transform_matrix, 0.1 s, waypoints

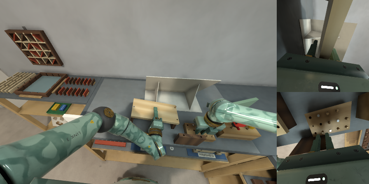R 373 -304 95, 0 -1 -100, -1 -100 1, 17. L 477 -64 109, 100 0 0, 0 -16 99, 36. Base. Head 5 46. Camera 130 6 627, 70 6 -72, 8 -100 0
right matrix: 1.000 -0.012 0.001 0.373 -0.012 -1.000 -0.005 -0.304 0.001 0.005 -1.000 0.095; gripper: 0.017
left matrix: 0.000 0.000 1.000 0.477 0.987 -0.162 0.000 -0.064 0.162 0.987 0.000 0.109; gripper: 0.036
base: 0.000 0.000 0.000
head: 0.081 0.798

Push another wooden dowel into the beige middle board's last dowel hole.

right matrix: 1.000 -0.008 0.001 0.374 -0.008 -1.000 -0.005 -0.304 0.001 0.005 -1.000 0.075
left matrix: -0.001 -0.004 1.000 0.477 0.988 -0.155 0.000 -0.063 0.155 0.988 0.004 0.109
head: 0.074 0.798
